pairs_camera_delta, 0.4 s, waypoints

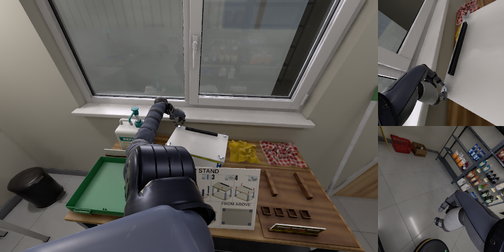R 544 392 293, 0 78 62, 43 56 -71, 7, tips 15 31 125, 16 62 125, 6 44 75, -9 41 66, -21 39 59. L -63 -8 928, -6 70 71, -87 31 -38, 5, tips 14 -32 125, 16 -61 125, 6 -43 74, -10 -40 66, -22 -39 59. Base. Head 72 39. Camera 797, 0 -78 -63

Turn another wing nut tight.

R: position x=+0 y=+1 z=-1 rotation rx=+0.2 ry=+0.1 rz=+0.2 grip=+1 thumb thumb_x=+0 thumb_y=+0 thumb_z=+0 index index_x=+0 index_y=+0 index_z=+0 middle middle_x=+0 middle_y=+0 middle_z=+0 ring ring_x=+0 ring_y=+0 ring_z=-1 little little_x=-1 little_y=+0 little_z=-1 | L: position x=-1 y=-11 z=-7 rotation rx=-3.0 ry=-36.6 rz=-35.7 grip=+1 thumb thumb_x=+1 thumb_y=+0 thumb_z=+0 index index_x=+0 index_y=-1 index_z=+0 middle middle_x=+0 middle_y=+0 middle_z=+0 ring ring_x=+0 ring_y=+0 ring_z=+0 little little_x=+0 little_y=+0 little_z=-1 | base forward=+0 left=+0 turn_left=+0.0 | head pan=-0.1 tilt=+0.0
